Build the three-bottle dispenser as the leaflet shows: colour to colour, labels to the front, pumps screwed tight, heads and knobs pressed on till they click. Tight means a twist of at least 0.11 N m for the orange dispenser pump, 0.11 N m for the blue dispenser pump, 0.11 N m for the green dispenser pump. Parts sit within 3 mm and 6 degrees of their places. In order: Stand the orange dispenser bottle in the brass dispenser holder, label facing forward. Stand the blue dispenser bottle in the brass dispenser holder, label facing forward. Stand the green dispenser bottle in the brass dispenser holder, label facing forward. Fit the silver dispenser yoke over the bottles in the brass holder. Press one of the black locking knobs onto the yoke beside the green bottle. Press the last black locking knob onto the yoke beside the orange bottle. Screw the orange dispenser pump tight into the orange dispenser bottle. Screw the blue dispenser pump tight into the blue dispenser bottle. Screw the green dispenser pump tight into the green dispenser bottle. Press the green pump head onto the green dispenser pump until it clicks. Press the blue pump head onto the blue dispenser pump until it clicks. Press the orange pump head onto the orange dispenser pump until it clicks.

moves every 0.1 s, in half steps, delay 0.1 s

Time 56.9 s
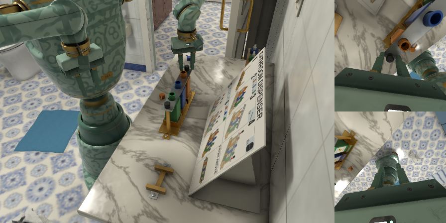C541 R437605398500600500422500437033e374547361 L511627459500600500402500481033e530567530

L504448500500498500500
L529428501500496500500
L555422503500492500500
L584436504500488500500
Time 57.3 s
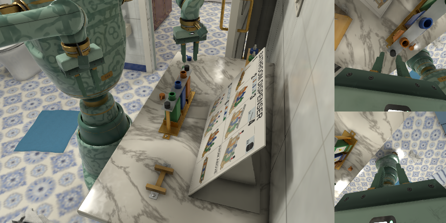C541 R437605398500600500422500437033e374547361 L518613460500600500402500478033e530559531

L606454504500486500500
L614470502500486500500
L618480503500486500500
L616490504501488497500
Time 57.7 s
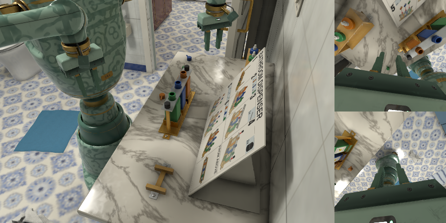C541 R437605398500600500422500437033e374547361 L541606460499600499405499468033e529557531

L619498505501486497500
L619506505501486497500
L614516504501486497500
L588532502499490498500
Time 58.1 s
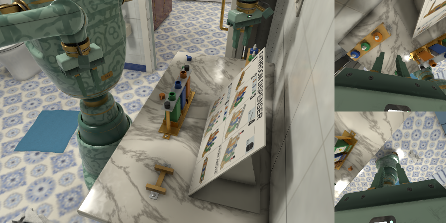C541 R437605398500600500422500437033e374547361 L567607460499600500409499459033e529559522

L559544501499494498500
L529540501
L509528501
L502514499500500496500
